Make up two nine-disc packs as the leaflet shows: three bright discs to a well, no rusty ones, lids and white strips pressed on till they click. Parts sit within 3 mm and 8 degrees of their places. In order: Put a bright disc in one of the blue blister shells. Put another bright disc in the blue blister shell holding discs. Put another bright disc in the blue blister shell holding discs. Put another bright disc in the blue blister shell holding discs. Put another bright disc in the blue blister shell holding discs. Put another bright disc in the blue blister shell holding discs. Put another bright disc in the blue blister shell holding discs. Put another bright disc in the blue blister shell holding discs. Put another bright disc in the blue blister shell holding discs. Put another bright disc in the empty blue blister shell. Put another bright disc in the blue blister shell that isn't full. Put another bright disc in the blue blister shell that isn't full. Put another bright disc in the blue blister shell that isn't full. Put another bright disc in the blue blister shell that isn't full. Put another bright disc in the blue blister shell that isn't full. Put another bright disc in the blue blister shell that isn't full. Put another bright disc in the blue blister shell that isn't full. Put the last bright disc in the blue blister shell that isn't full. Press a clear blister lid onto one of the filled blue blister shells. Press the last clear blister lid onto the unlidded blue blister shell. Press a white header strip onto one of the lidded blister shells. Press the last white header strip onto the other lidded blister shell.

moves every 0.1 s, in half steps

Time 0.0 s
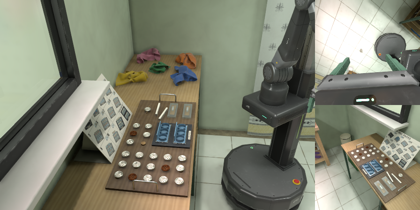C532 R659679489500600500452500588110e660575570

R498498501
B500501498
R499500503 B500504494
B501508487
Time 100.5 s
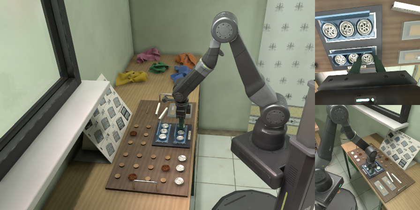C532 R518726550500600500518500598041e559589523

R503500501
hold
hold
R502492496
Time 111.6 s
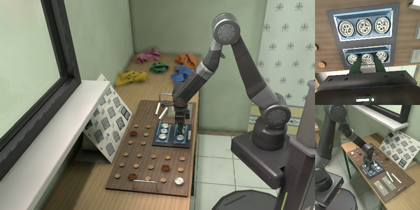C532 R517727539500600500518500598038e558588517

R503498501498500501514
hold
hold
hold
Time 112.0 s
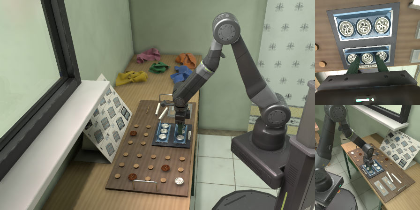C532 R517726539500600500518500598052e559588517

hold
hold
R502496499
R500486493
R499478484
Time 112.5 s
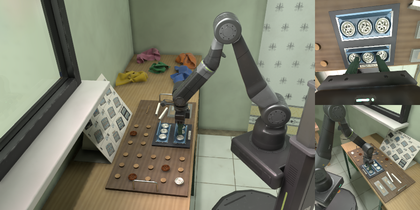C532 R516725538500600500518500598052e560587517

R498478461
R496484436
R493488416
R493492406
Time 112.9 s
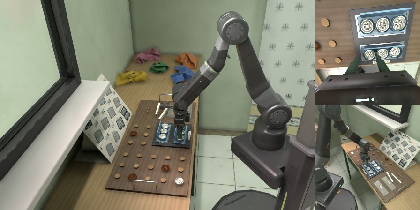C532 R515722523500600500517500598052e563585509

R492494397
R492496393500500500500
R491498391
R490498390
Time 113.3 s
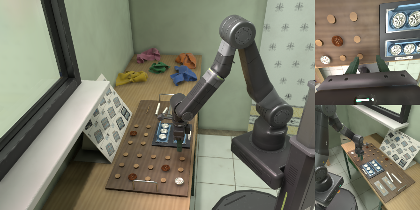C532 R513721500500600501518499598052e564585497

R490500390
R491502391
R491502396
R492504400
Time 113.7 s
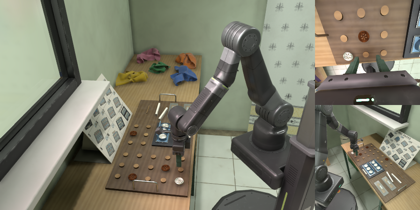C532 R510721477500600501518499598052e564587485

R491508410
R493512423
R495520446
R497524466
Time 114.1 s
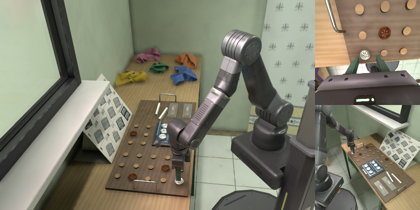C532 R509725462500600501517499598052e563591476

R499516484
hold
hold
hold
